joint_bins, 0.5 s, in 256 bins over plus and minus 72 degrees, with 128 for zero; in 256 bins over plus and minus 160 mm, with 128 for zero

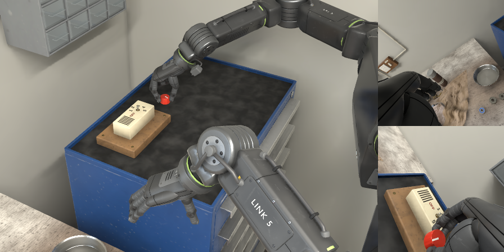R joints 92 49 -99 96 63 -55 49, 609 -205 120, 0 0 -100, 99 15 0, 20, tips 12 21 105, 20 53 106, 5 52 105, -9 36 47, -18 35 43. L joints 74 80 -55 124 74 -80 42, 467 325 244, 0 0 -100, -100 0 0, 81, tips 13 10 103, 18 -89 104, 3 -90 105, -11 -90 102, -24 -88 86. Torso joints 833. Base. Camera 327 853 848, 15 -78 -60, -98 -21 3

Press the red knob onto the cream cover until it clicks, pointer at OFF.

129 113 127 116 119 107 165 15 128 128 128 128 128 128 128 128 128 128 128 128 128 128 128 128 128 128 128 128 128 128 255 128 128 128 128 128 128 128 128 128 128 128 128 128 128 128 128 128 128 128
